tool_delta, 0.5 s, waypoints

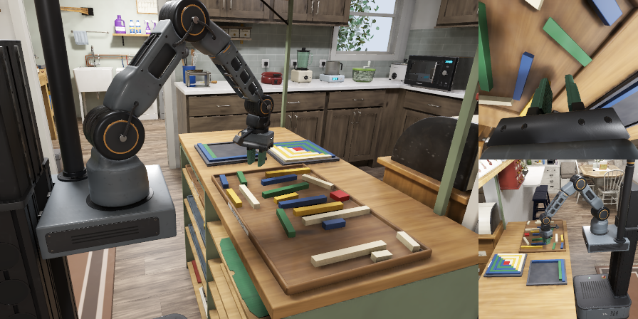R 64 366 971, -1 100 0, -88 -1 48, 26. Base. Camera 435, 1 35 94, 100 -2 0

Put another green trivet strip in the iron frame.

R549383505501500549500 B500500500
